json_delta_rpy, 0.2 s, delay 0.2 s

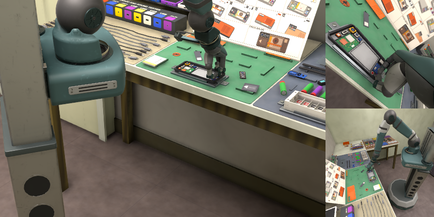R 491 179 19, -7 -20 -98, 81 56 -17, 0, tips 17 36 106, 19 53 108, 6 44 65. Base. Camera -100 -1131 767, 26 82 -51, 95 -30 0

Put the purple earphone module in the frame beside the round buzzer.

{"arm": {"position": {"x": 0.0, "y": 0.3, "z": -2.6}, "thumb": {"thumb_x": 0.6, "thumb_y": -1.6, "thumb_z": 1.1}, "index": {"index_x": 0.5, "index_y": 0.7, "index_z": 1.2}, "middle": {"middle_x": 0.0, "middle_y": 1.0, "middle_z": 0.1}}}
